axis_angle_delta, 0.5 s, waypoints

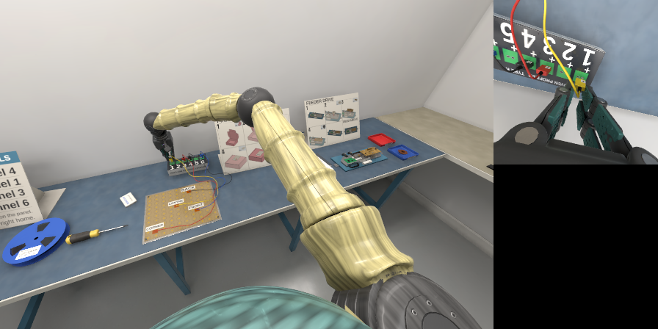R 987 11 91, 27 -4 -96, 15 99 0, 16. Base. Head -25 41. Camera 127 -37 681, 68 -32 -66, -43 -90 0

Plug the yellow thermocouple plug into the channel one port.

position: 0.1 -0.1 -0.9; rotation: -0.49 -0.75 0.43 0.1; gripper: 0.7
base: 0.0 0.0 0.0
head: 0.4 0.0
